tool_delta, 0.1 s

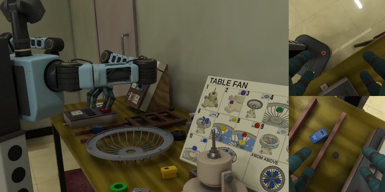R -226 380 1454, -27 89 -36, -80 0 60, 77, tips 19 -47 131, 19 46 131, -19 46 131, -19 -46 131. L -503 312 1592, -36 93 5, 16 1 99, 77, tips 19 47 131, 19 -46 131, -19 -47 131, -19 47 131. Base. Camera 481, -1 23 97, 100 6 0

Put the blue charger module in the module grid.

R540463535521502462501t500500500i500500500m500501500r500500500 L554547527504493485499t500500500i500500500m500500500r500500500 B500500500
